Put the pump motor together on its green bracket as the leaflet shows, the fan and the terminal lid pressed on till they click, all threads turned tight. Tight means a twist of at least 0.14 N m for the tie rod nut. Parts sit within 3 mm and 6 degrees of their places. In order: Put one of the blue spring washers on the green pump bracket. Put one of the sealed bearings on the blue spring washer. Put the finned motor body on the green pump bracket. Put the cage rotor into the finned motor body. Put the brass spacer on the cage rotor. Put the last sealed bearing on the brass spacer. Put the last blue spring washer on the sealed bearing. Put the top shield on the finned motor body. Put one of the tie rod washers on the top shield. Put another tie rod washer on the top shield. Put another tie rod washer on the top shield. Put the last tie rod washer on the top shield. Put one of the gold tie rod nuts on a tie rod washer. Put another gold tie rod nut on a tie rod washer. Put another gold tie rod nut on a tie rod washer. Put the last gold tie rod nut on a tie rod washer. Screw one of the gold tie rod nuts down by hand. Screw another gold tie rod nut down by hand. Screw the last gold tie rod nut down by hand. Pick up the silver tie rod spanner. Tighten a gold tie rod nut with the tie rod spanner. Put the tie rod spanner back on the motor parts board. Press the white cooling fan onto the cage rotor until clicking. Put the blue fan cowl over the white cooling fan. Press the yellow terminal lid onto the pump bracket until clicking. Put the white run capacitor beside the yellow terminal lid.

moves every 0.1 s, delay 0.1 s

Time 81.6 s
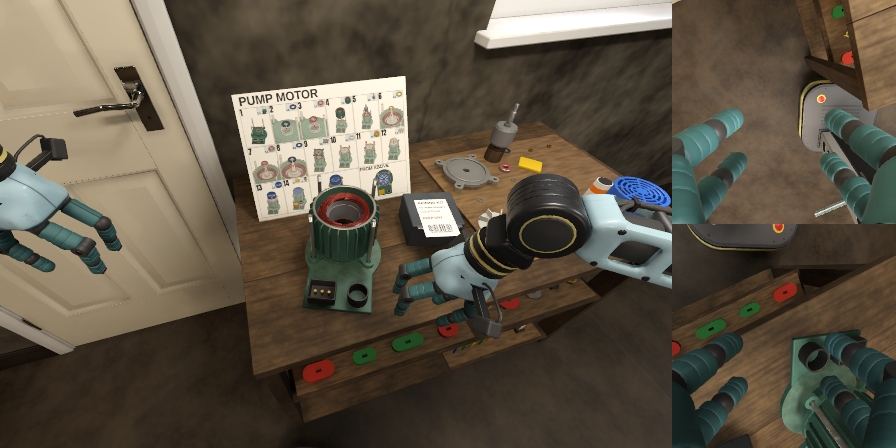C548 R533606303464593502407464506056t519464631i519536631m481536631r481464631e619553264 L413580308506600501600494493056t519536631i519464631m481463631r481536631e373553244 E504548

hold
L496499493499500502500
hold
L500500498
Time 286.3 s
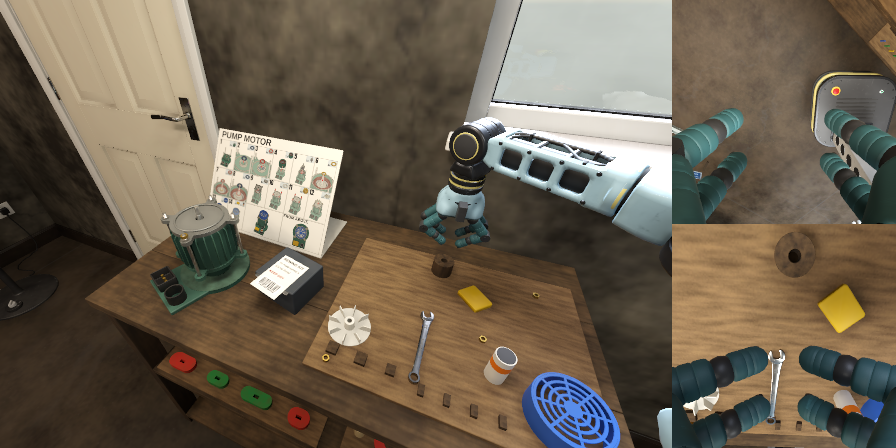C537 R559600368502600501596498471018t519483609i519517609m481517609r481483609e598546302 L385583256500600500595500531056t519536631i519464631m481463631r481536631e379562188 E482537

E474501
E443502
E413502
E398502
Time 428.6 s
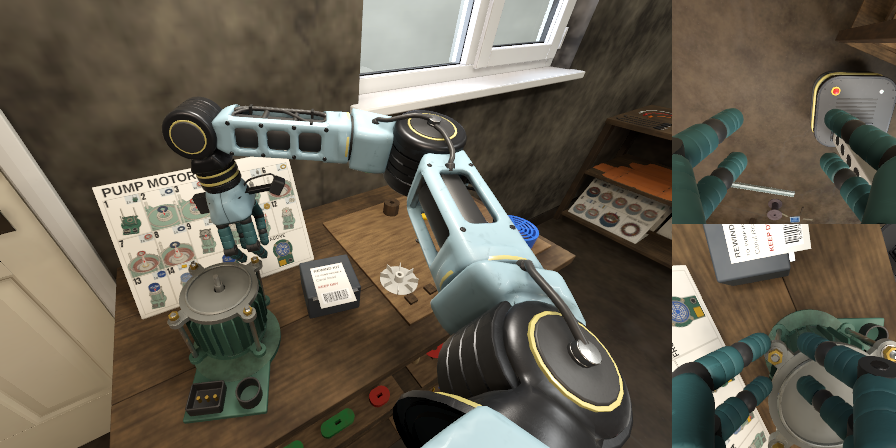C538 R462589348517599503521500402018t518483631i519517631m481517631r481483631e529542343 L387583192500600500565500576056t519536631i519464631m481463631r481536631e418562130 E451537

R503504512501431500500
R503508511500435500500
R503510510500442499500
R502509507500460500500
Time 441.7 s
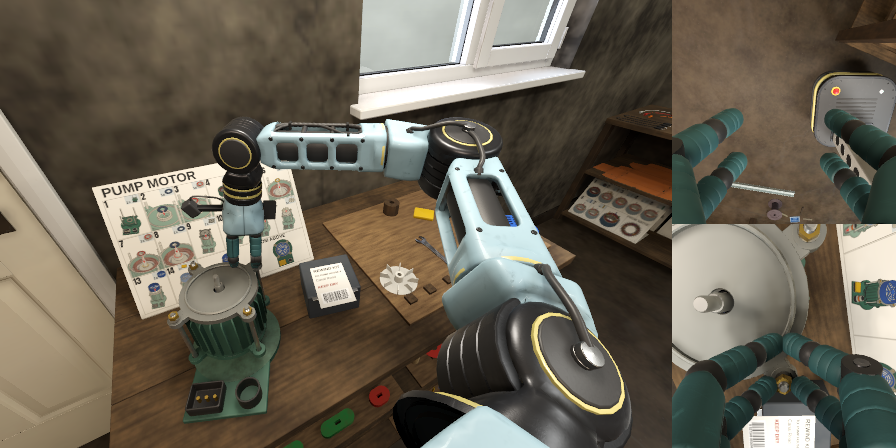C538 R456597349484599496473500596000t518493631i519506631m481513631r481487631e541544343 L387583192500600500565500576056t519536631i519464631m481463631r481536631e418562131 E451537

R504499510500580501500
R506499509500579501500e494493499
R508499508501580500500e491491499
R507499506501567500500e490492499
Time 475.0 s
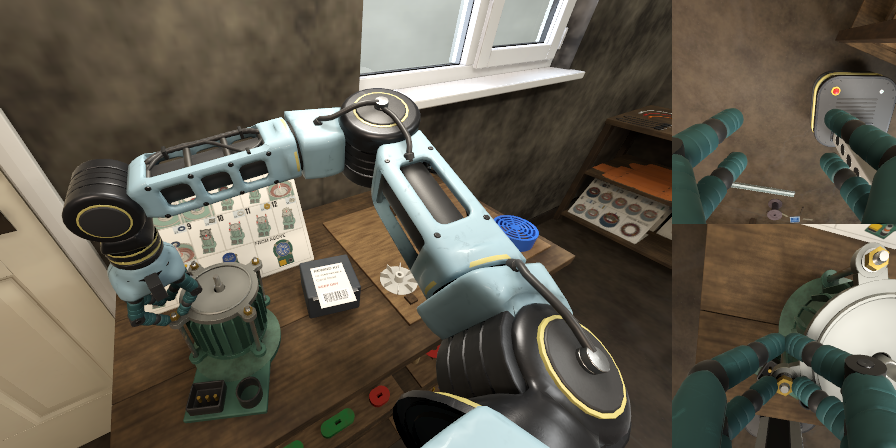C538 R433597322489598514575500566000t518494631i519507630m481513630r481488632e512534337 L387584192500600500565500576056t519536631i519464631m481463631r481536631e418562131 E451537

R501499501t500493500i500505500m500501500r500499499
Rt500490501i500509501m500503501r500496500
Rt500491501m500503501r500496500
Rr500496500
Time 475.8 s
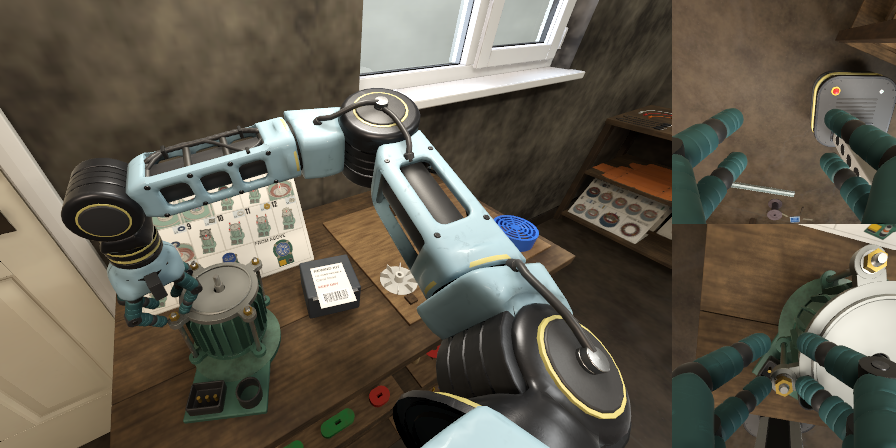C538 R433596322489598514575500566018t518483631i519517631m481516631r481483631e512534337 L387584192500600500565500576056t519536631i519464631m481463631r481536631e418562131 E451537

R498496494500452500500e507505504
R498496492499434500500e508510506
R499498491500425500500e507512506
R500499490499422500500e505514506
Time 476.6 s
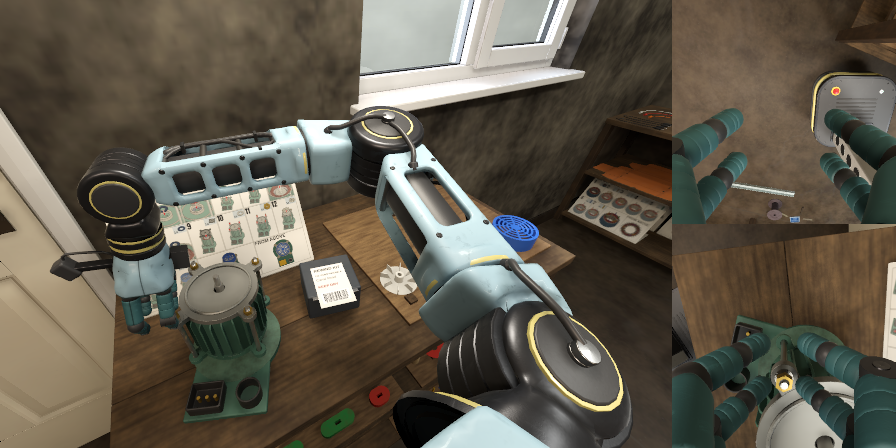C538 R432596317485599494460500592018t518483631i519517631m481517631r481483631e515540339 L387584192500600500565500576056t519536631i519464631m481463631r481536631e418562131 E451537

R510500494499420500500e491510499
R511500496500420500500e487507497
R512499498500420500500e486505496
R512500500500420500500e486506496
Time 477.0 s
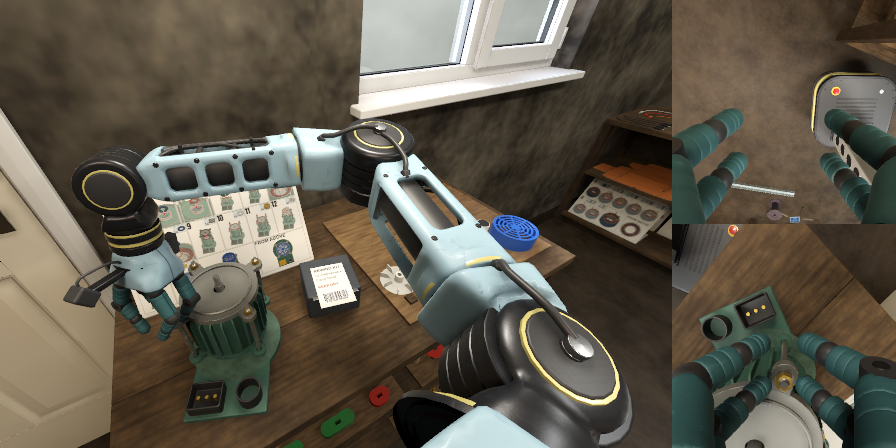C538 R435595314497599484402500518018t518483631i519517631m481517631r481483631e512544339 L387583192500600500565500576056t519536631i519464631m481463631r481536631e418562131 E451537

R512500503499421500500e485504495
R510500505499421500500
R509500507500421499500
R507499508500420499500
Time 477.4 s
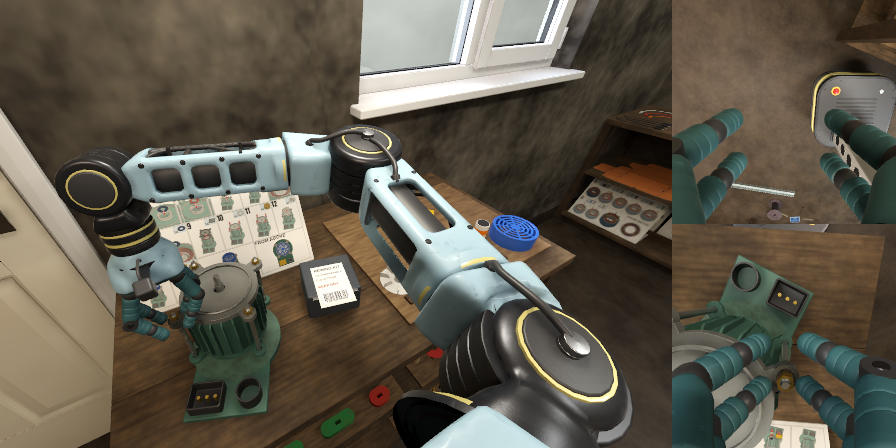C538 R438595315509599486417500445018t518483631i519517631m481517631r481483631e509545338 L387583192500600500565500576056t519536631i519464631m481463631r481536631e418562131 E451537

R506499509500420499500e489499495
R504499509500420500500e492496496
R502500510500420500500
R499499510501420500500
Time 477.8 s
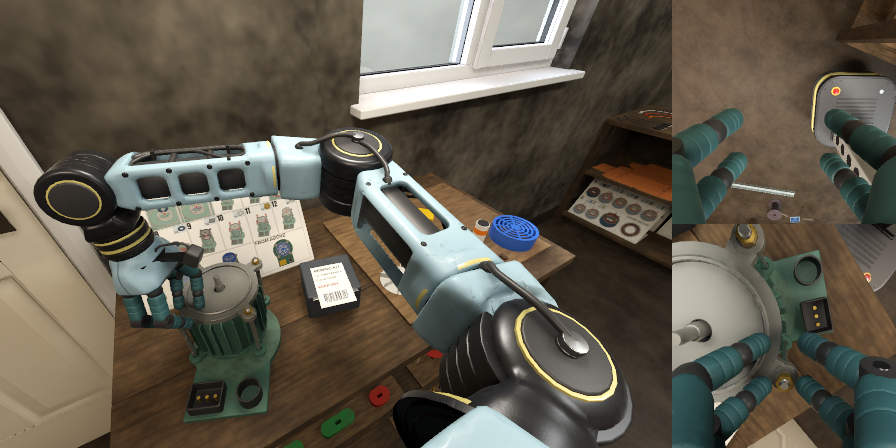C538 R440596319517599500500500400018t518483631i519517631m481517631r481483631e506546337 L388583192500600500565500576056t519536631i519464631m481463631r481536631e418562131 E451537

R497499510501421500500
R495499508501421500500e505499502
R493500507500421500500e507499503
R492500505500420500500e509500504
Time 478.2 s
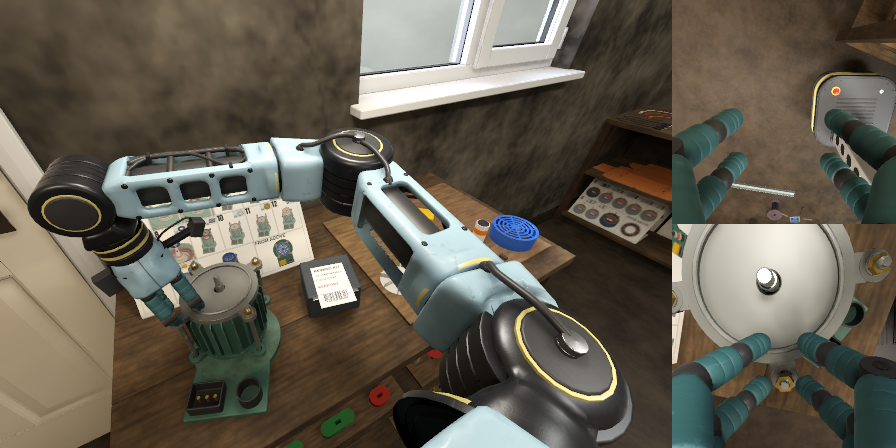C538 R439595322512599512569500428018t518483631i519517631m481517631r481483631e506546337 L388583192500600500565500576056t519536631i519464631m481463631r481536631e418562131 E451537

R492500503500424500500e509500504
R494501502501444500500e506502503
R497503501
R500503500
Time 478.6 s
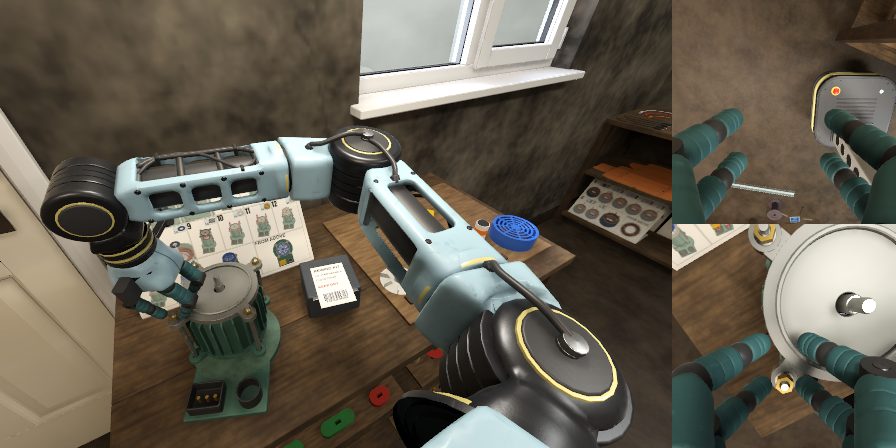C538 R436596323500599517600500501018t518483631i519517631m481517631r481483631e508545338 L387583192500600500565500576056t519536631i519464631m481463631r481536631e418562131 E451537

hold
hold
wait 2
Rt500505500i500495500m500495500r500506500
hold
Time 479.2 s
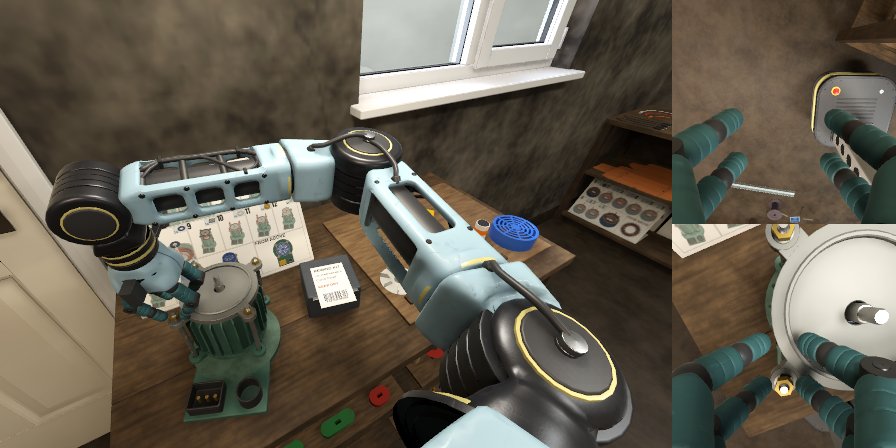C538 R435596323498598518599500512018t518483631i519517631m481517631r481483631e509546339 L387583192500600500565500576056t519536631i519464631m481463631r481536631e418562131 E451537

Rt500505500m500494500r500506500
Rt500505500i500495500m500499500r500501500
Rt500505500i500495500
Rt500505500i500495500m500500499
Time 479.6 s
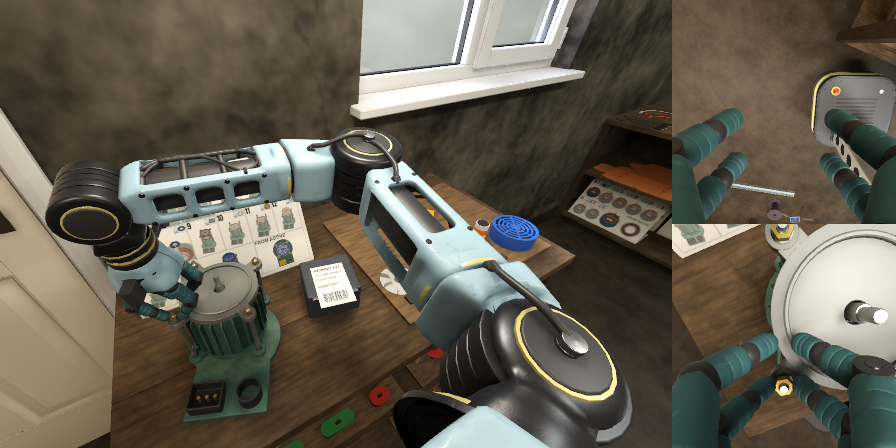C538 R435596323498598518599500512007t518489631i519512631m481514632r481486632e509546339 L387583192500600500565500576056t519536631i519464631m481463631r481536631e418562131 E451537

Rt500505500i500495500r500501499
Ri500495500
R503500500500513500500t500504498i500494497m500491497r500509497
R506499499500536500500t500504497i500493496m500489496r500511496
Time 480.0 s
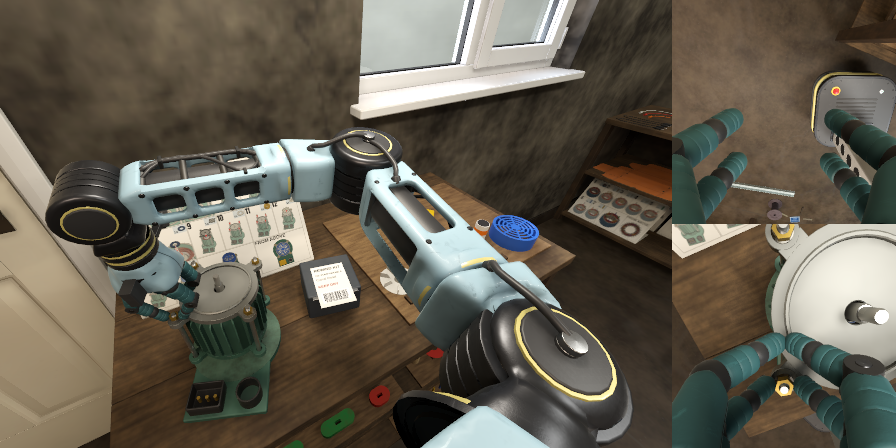C538 R435596323498598518599500512000t518494632i519508632m481515631r481486632e509546339 L387583192500600500565500576056t519536631i519464631m481463631r481536631e418562131 E451537

R509499498500557500500t500502498i500496498m500494498r500507498e492498496
R510499497500571500500i500497498e490497495
R510499495500577500500
R509499493500579500500
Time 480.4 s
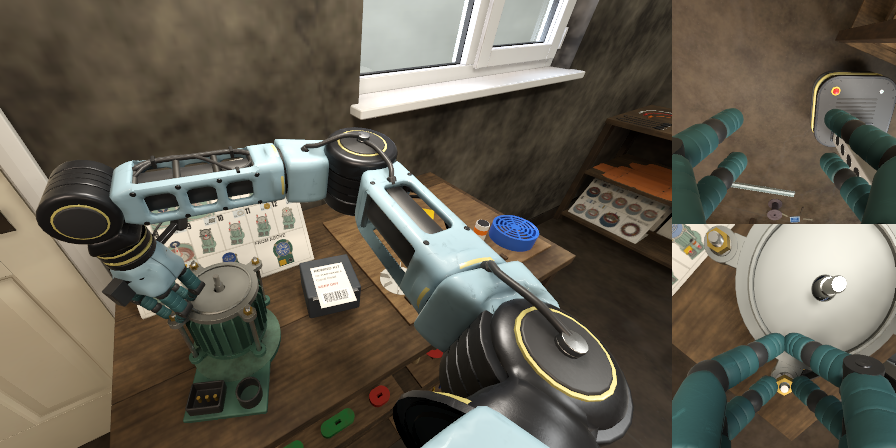C538 R438596322507598516593500463000t518494631i519507631m481513631r481488631e507546338 L388583192500600500565500576056t519536631i519464631m481463631r481536631e418562131 E451537

R508499491500579500500
R506500490500579500500e497501499
R504500490500579500500
R502499489500580500500
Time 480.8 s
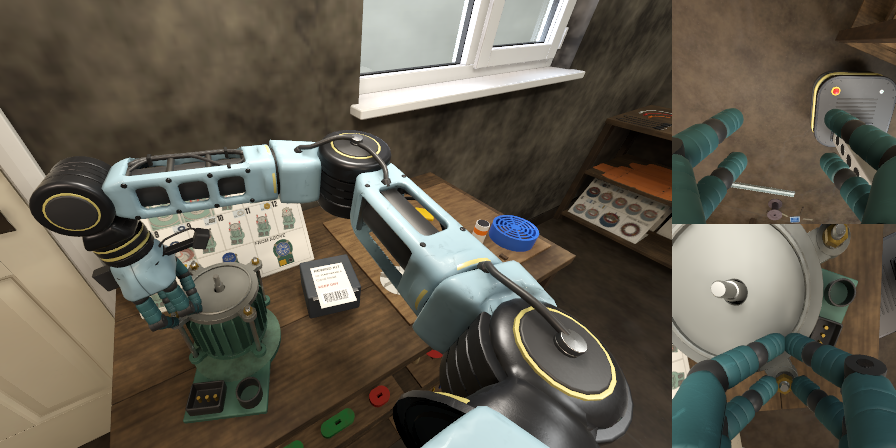C538 R440597320516599505532500405000t518494630i519507630m481513631r481487631e505546337 L388583192500600500565500576056t519536631i519464631m481463631r481536631e418562130 E451537

R499500490500580500500e505499502
R497500490500580500500
R495500492499580500500
R493500493499579500500
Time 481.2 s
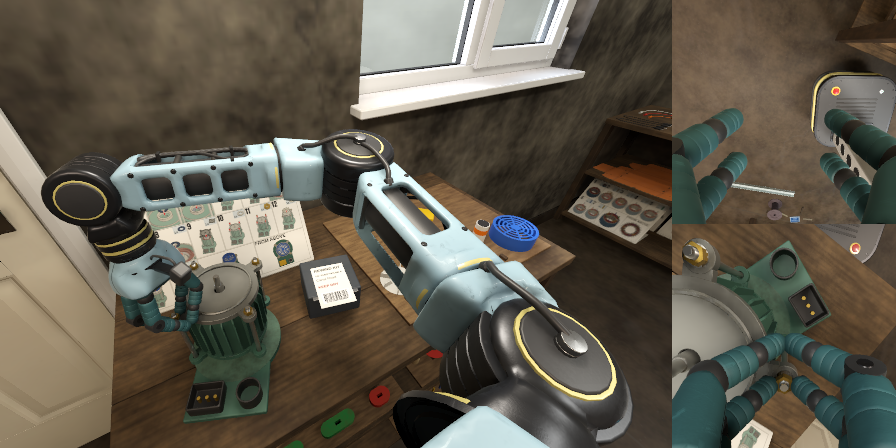C538 R440597316514599492448501415000t518494630i519507630m481513631r481487631e507546337 L388584192500600500565500576056t519536631i519464631m481463631r481536631e418562130 E451537

R492500495499579500500i500497499e511497504
R491500497499579500500e512495504
R491499499499580501500e514493504
R491499502499580501500e514494504
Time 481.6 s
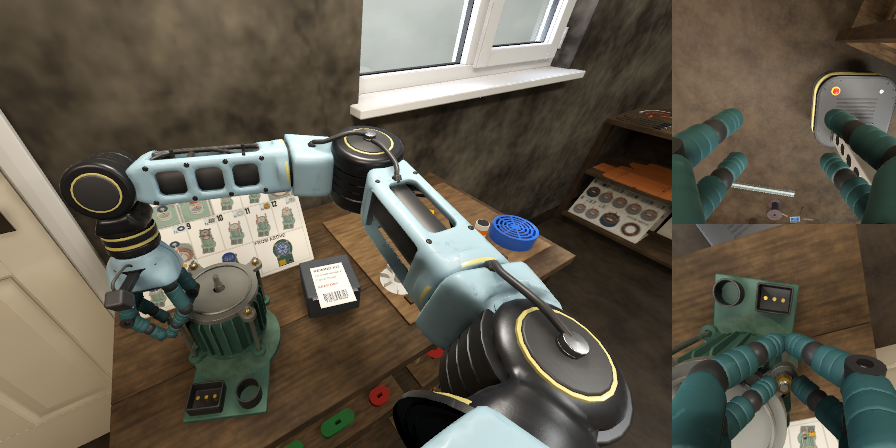C538 R436596314503599484401501485000t518494630i519507630m481513631r481487631e510545339 L387583192500600500565500576056t519536631i519464631m481463631r481536631e418562130 E451537

R491499504499580501500e513492503
R492499506499580501500e509490501
R494499507500580501500e507489500
R496499509500579501500e505489499
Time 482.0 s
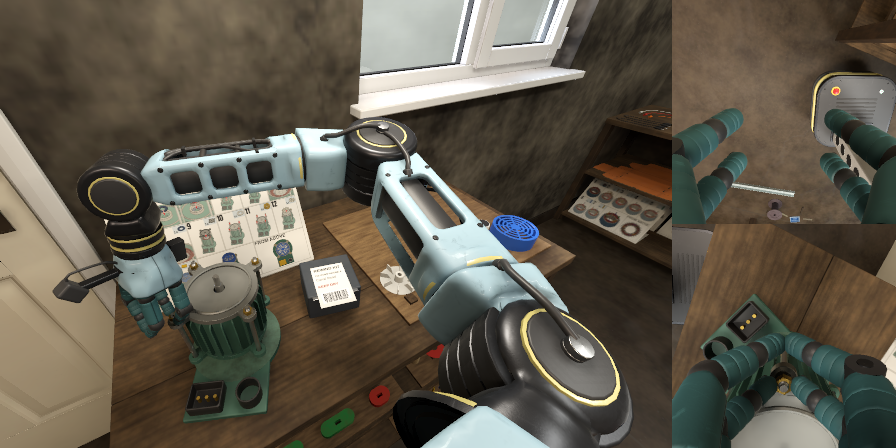C538 R433597315489599487425500566000t518494630i519507630m481513631r481487632e514543340 L387583192500600500565500576056t519536631i519464631m481463631r481536631e418562131 E451537

R498499510500579501500e501487497
R500499511500580501500e498487496
R502499510500580501500e494486494
R505499510500580501500e492486493
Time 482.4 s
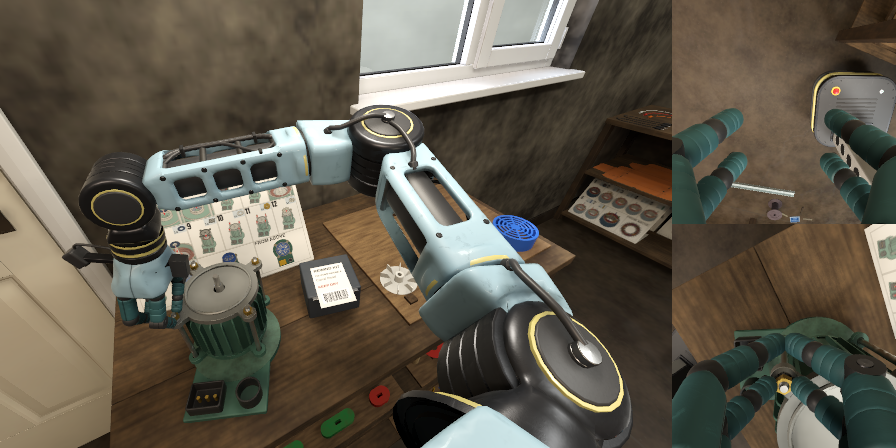C538 R432597319483599500503500600000t518494630i519507630m481513631r481487632e515539339 L387583192500600500565500576056t519536631i519464631m481463631r481536631e418562131 E451537

R505499508501567501500
R504499505501543500500
hold
R502499501500508500500
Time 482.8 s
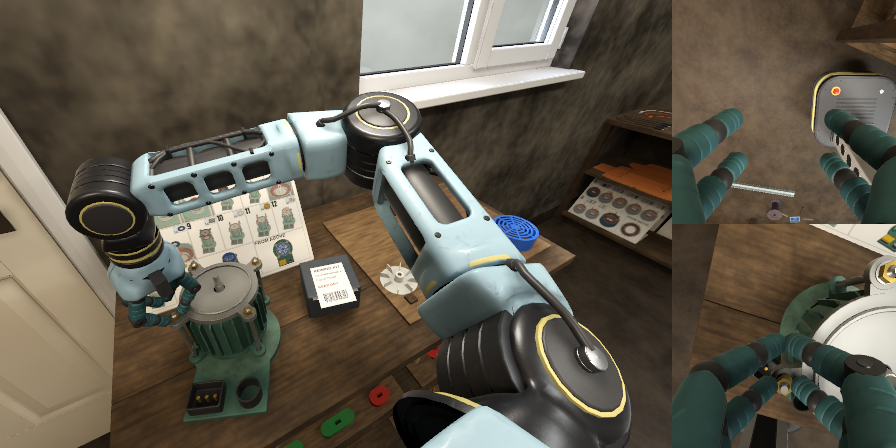C538 R433596322488598512570500571000t518494630i519507630m481513631r481487631e513535337 L387583192500600500565500576056t519536631i519464631m481463631r481536631e418562131 E451537

Rm500494498
hold
hold
hold
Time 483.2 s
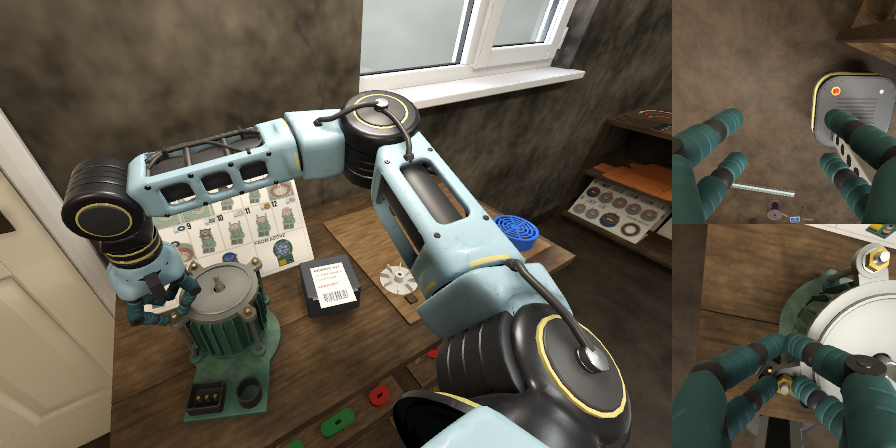C538 R433596322489598513575500566000t518494630i519507630m481513631r481488631e512535337 L387583192500600500565500576056t519536631i519464631m481463631r481536631e418562131 E451537

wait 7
Rt500499500i500499499m500496499r500504498
Rt500494500i500505500m500500499r500499499
Rt500490501i500509501m500503500r500496500
Rt500491501i500509501m500504500r500496500
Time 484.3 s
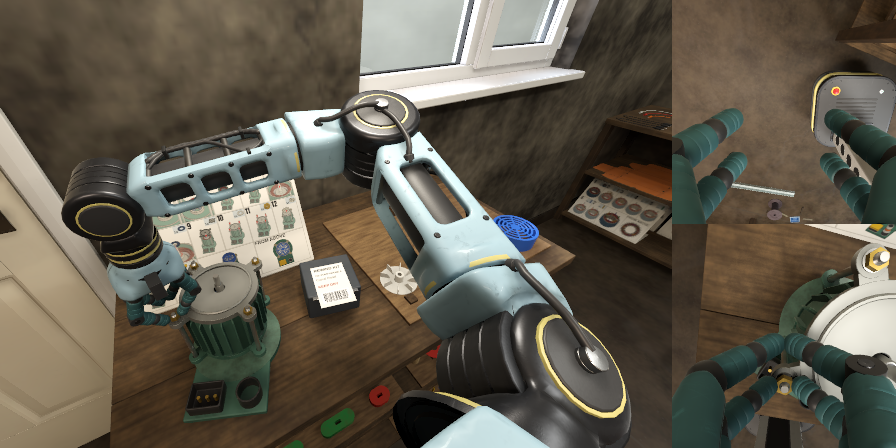C538 R433596322489598513575500566000t518492631i519508630m481514631r481487631e512535337 L387583192500600500565500576056t519536631i519464631m481463631r481536631e418562131 E451537

Rt500494500
hold
hold
R501499500500497500500
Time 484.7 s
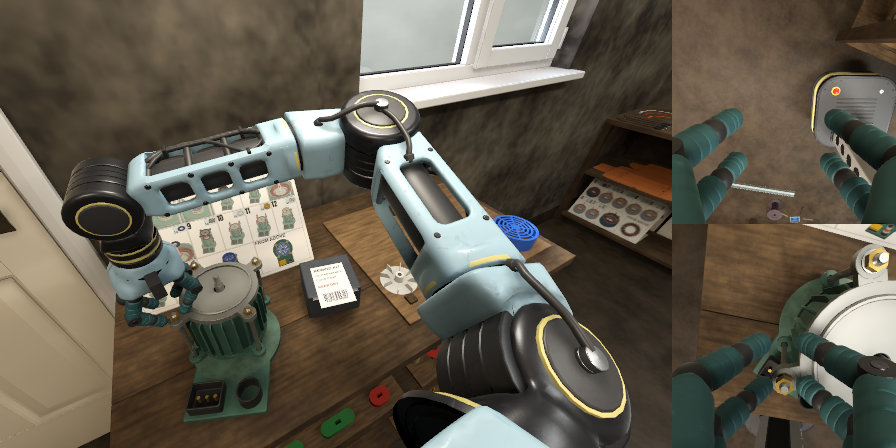C538 R433596322489598513575500566018t518483631i519517631m481517631r481483631e512535337 L387583192500600500565500576056t519536631i519464631m481463631r481536631e418562131 E451537

R500498498500478500500
R498496495500455500500
R497497492500436500500e506509505
R498498490500426500500e506510505
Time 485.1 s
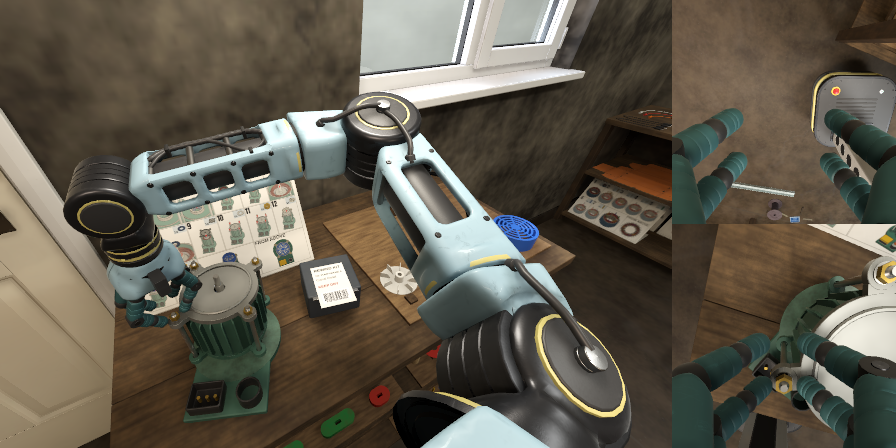C538 R433596321487599511561500579018t518483631i519517631m481518631r481483631e513536338 L387583192500600500565500576056t519536631i519464631m481463631r481536631e418562131 E451537

R500499490500422500500e505512505
R502499490499421501500e503515505
R504499490499421501500e501514504
R506500491499421500500e496513502
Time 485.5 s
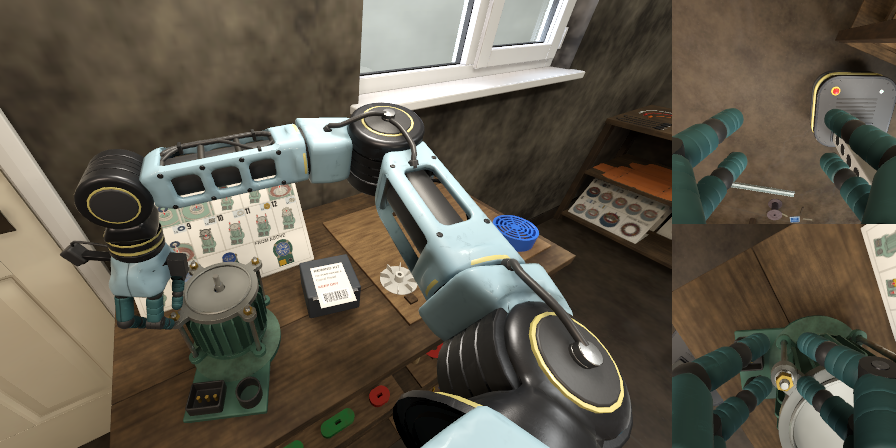C538 R432595318484599498483500599019t518483631i519517631m481518631r481483631e515539339 L387583192500600500565500576056t519536631i519464631m481463631r481536631e418562131 E451537

R508500492500420500500e493511500
R510500494500420500500e491510499
R511500496499420500500e489510498
R511499498499420500500e488508497
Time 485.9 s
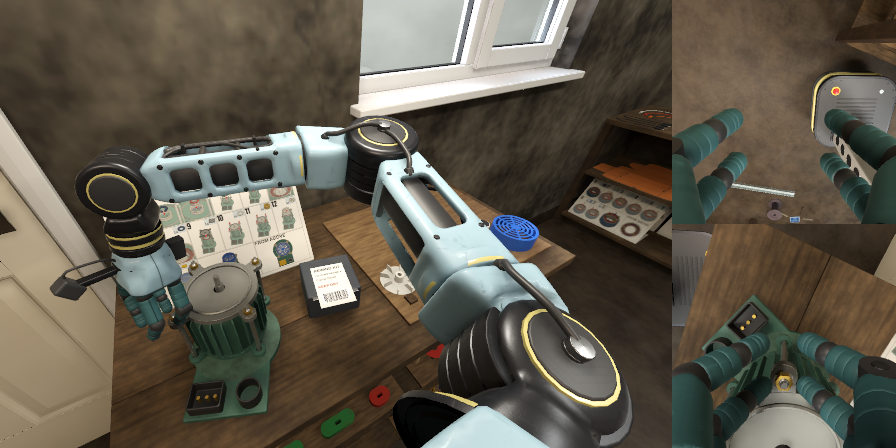C538 R433595315490599487420500560019t518483631i519517631m481518631r481483631e513543340 L387583192500600500565500576056t519536631i519464631m481463631r481536631e418562131 E451537

R512500500499420500500e486507496
R511499502500420500500e486504495
R511500504500420500500e484502494
R509499506500421500500
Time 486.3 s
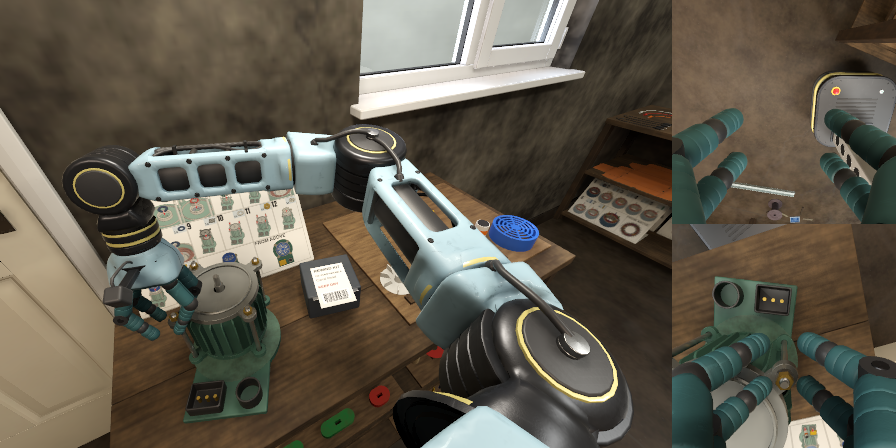C538 R437595314504599483403500476019t518483631i519517631m481518631r481483631e510545339 L387583192500600500565500576056t519536631i519464631m481463631r481536631e418562131 E451537

R508499508500421499500
R506499509500421499500
R504500510500420499500e492499496
R502500510500420500500e494496497
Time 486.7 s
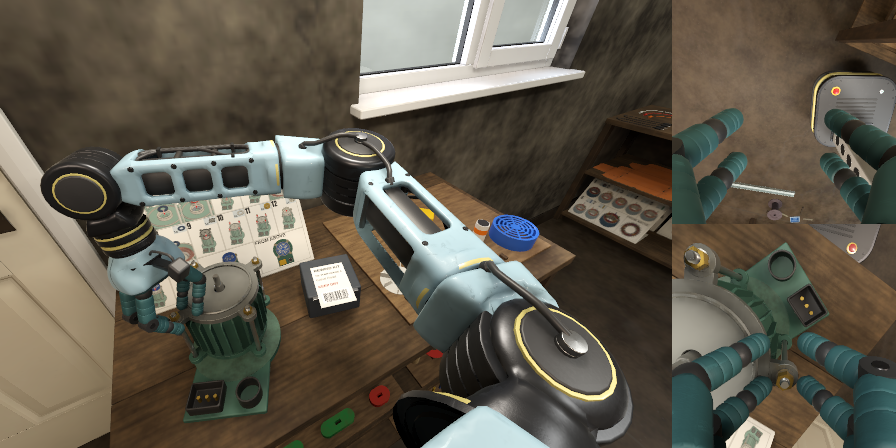C538 R440595317516599494466500406019t518483631i519517631m481518631r481483631e506546337 L388583192500600500565500576056t519536631i519464631m481463631r481536631e418562131 E451537

R499500510501420500500
R497499510501421500500
R495499509501421500500
R494499507500421500500e506500503
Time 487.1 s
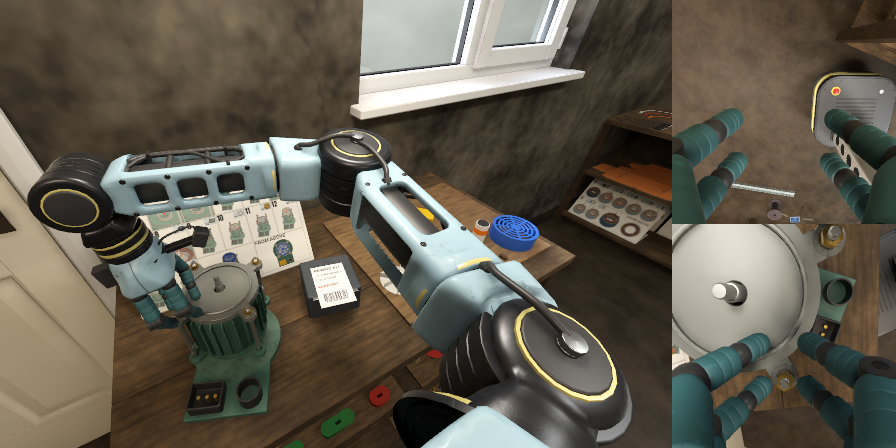C538 R440595320516599507540500409019t518483631i519517631m481518631r481483631e505546337 L388583192500600500565500576056t519536631i519464631m481463631r481536631e418562131 E451537

R493500505500420500500e509499504
R492500503500423500500e509500504
R494501501501442500500
R497503501501466500500
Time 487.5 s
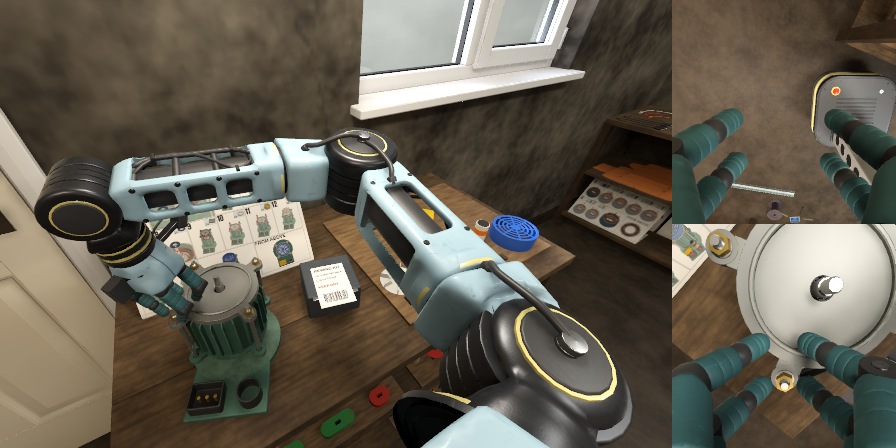C538 R437596323505599516596500472019t518483631i519517631m481518631r481483631e508546338 L388584192500600500565500576056t519536631i519464631m481463631r481536631e418562131 E451537

hold
hold
hold
hold
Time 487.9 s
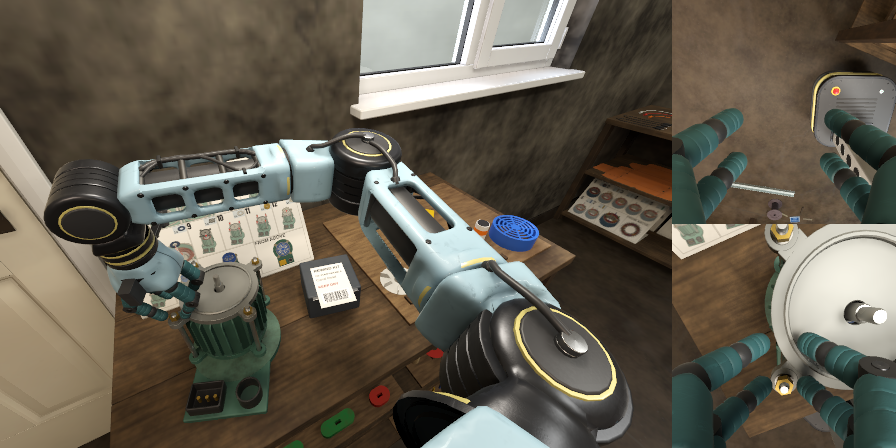C538 R435596323499598518599499512019t518483631i519517631m481518631r481483631e509546338 L387583192500600500565500576056t519536631i519464631m481463631r481536631e418562131 E451537

hold
Rt500504500i500494500m500495500r500506500
hold
Rt500504500i500494500m500495500
Rt500504501i500494500m500499500r500501500
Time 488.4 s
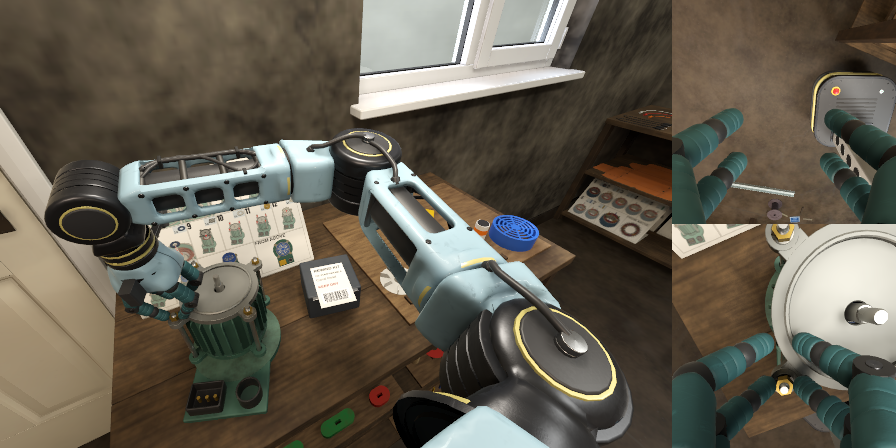C538 R435596323498598518599499512011t518486631i519513631m481514631r481486632e509546339 L387583192500600500565500576056t519536631i519464631m481463631r481536631e418562131 E451537

Rt500504500i500494499r500500499
Rt500505500i500494500
Rt500506500
Rt500505500i500497500
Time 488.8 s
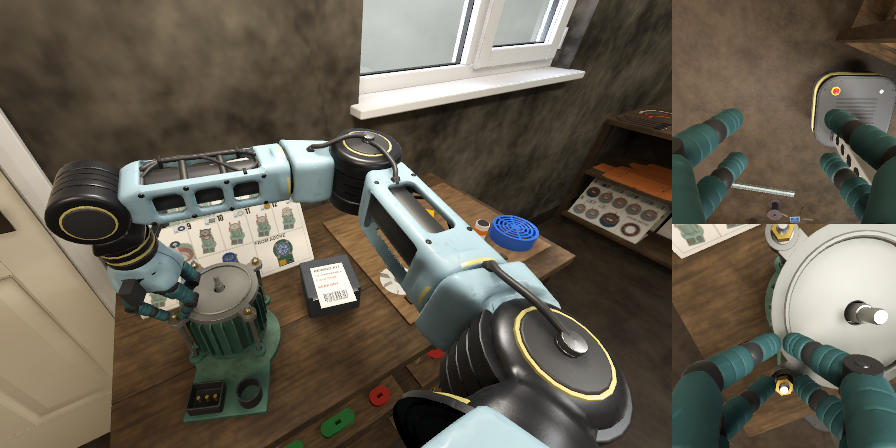C538 R435596323498598518599499512000t518491631i519506631m481515632r481486631e509546339 L387583192500600500565500576056t519536631i519464631m481463631r481536631e418562131 E451537

Rt500502499i500496498m500494498r500505499
Rt500501498i500495497m500493498r500506498
R503500500500511501500t500503498i500493497m500492498r500508498
R506500499500533501500m500492498
R508500498500555501500e491499496
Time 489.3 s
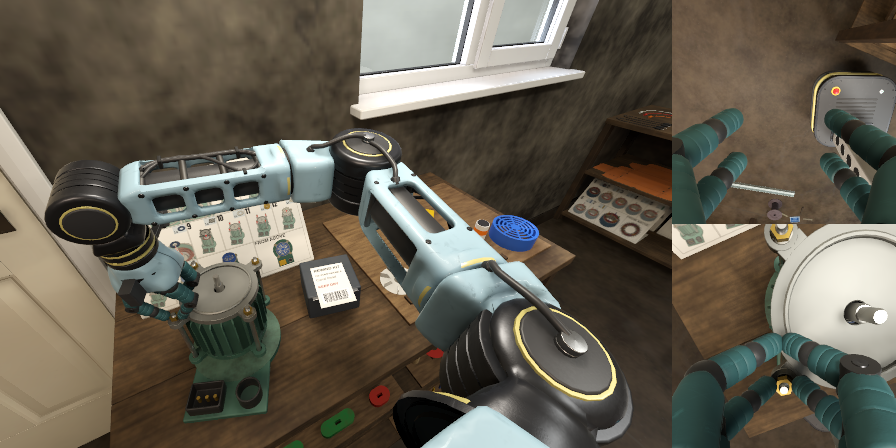C538 R436596323499598518600500509000t518492631i519505631m481513631r481487631e509546339 L387583192500600500565500576056t519536631i519464631m481463631r481536631e418562131 E451537

R510500496500570500500e489499495
R510500495500577500500e490498495
R509500493500579500500e492499496
R508499492500579500500
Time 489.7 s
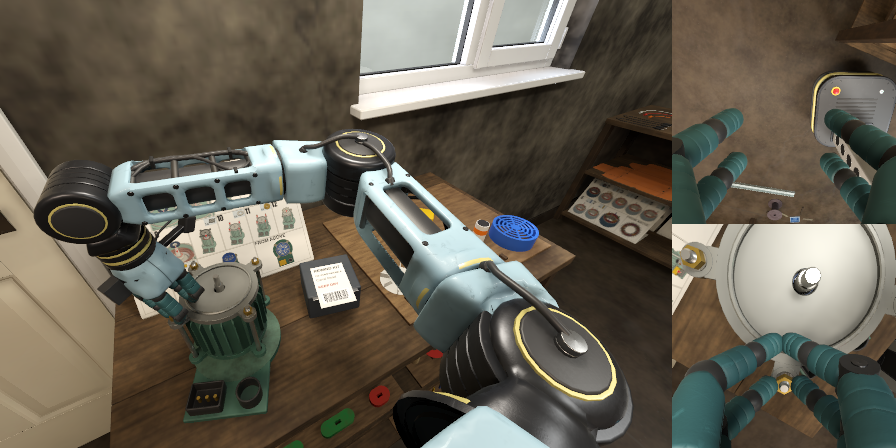C538 R438597322509599515584500446000t518493631i519505631m481513632r481487631e506546337 L387583192500600500565500576056t519536631i519464631m481463631r481536631e418562131 E451537

R506499490500579500500i500495498
R504499490500580500500
R501500489500580500500t500503499e502501501
R499500490499580500500e504499502
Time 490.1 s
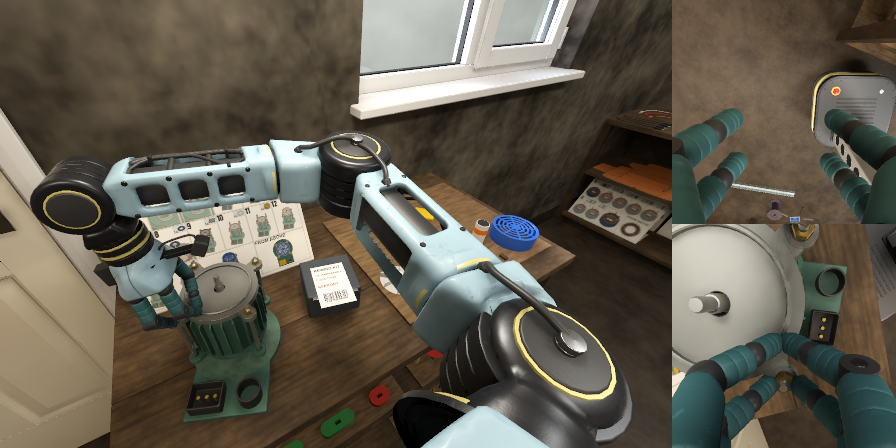C538 R440596319517599503513501401000t518493631i519505631m481512632r481487631e505547337 L387583192500600500565500576056t519536631i519464631m481463631r481536631e418562131 E451537

R497500490499580500500e507499503
R495500492499580500500i500496498e509500504
R493500493499579500500e509499504
R492500495499579500500e513498505
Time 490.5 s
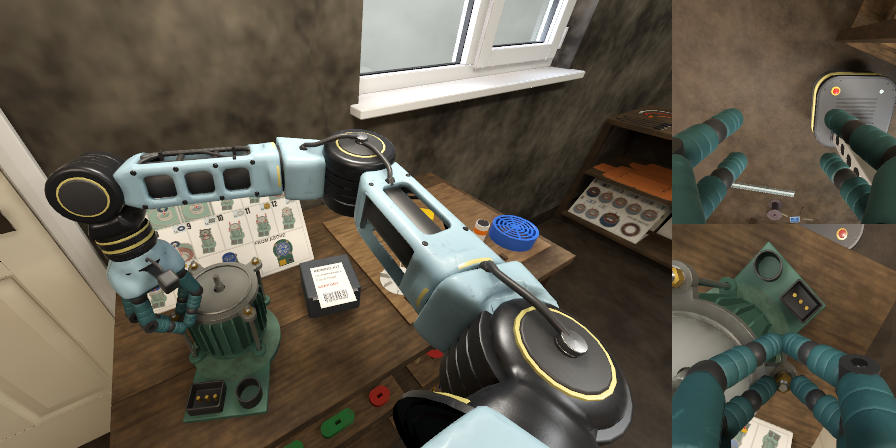C538 R439596315512599489432500427000t518493631i519505631m481512632r481487631e507546338 L387583192500600500565500576056t519536631i519464631m481463631r481536631e418562131 E451537

R491500497499579500500t500502499e514497505
R491500499499580501500e514497505
R491500501499580501500e513495504
R492500503499580501500e512493503
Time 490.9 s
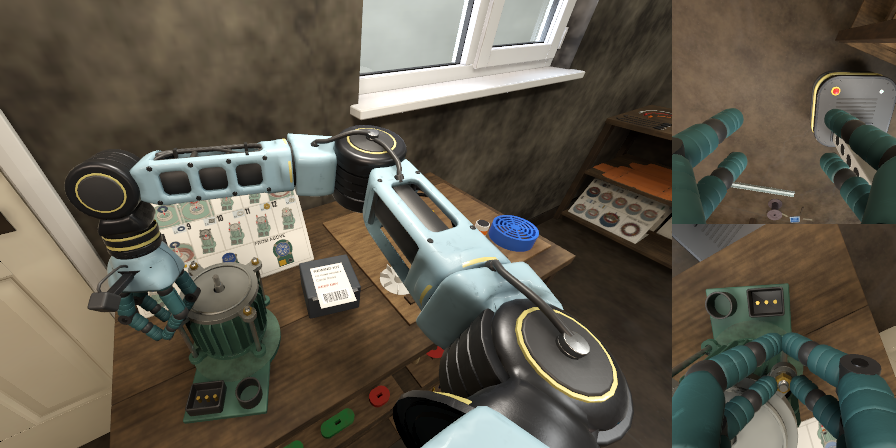C538 R436597314500599484400500505000t518492631i519505631m481512632r481487631e511545339 L387584192500600500565500576056t519536631i519464631m481463631r481536631e418562130 E451537

R492500505499580501500e509490501
R494499507500580501500
R496499509500579501500
R498499510500579501500
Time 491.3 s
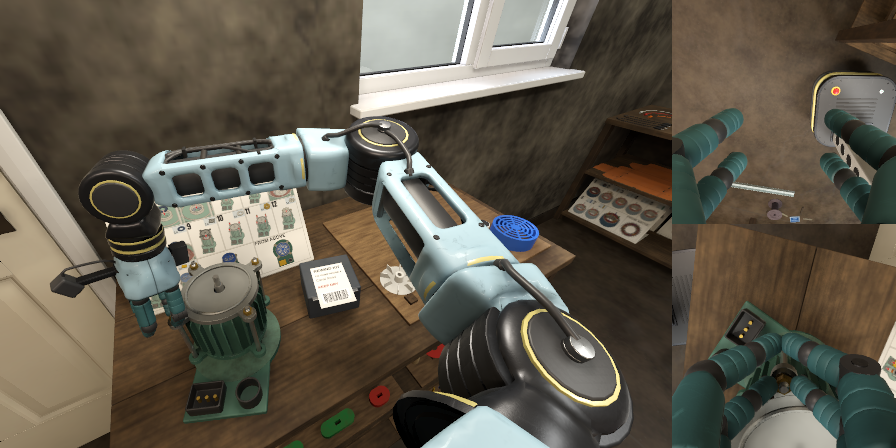C538 R433597315488599489432500573000t518492631i519505631m481512632r481487631e514543340 L387584192500600500565500576056t519536631i519464631m481463631r481536631e418562130 E451537

R500499510500580501500e498487496
R504499510500580501500e496486495
R508499510500580500500e494486494
R512499507500569500500e492489494
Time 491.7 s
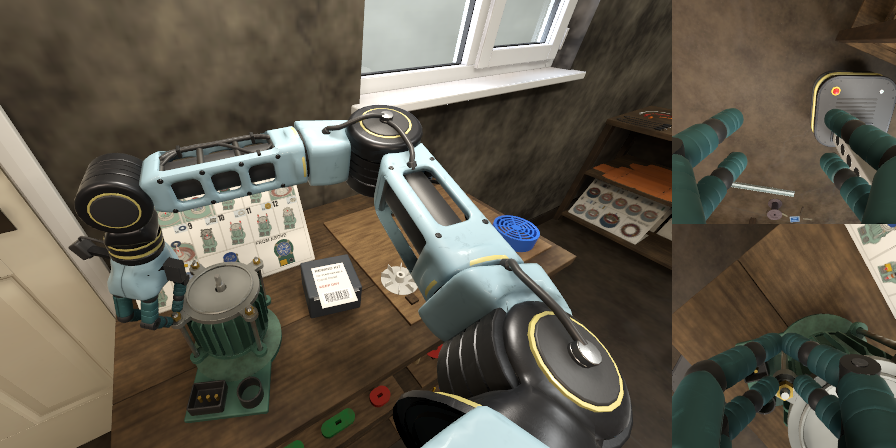C538 R431596320483598504522500598000t518492631i519505631m481515633r481489631e515539339 L388584192500600500565500576056t519536631i519464631m481463631r481536631e419562130 E451537

R513499502500547499500
hold
hold
R507499493i500497498
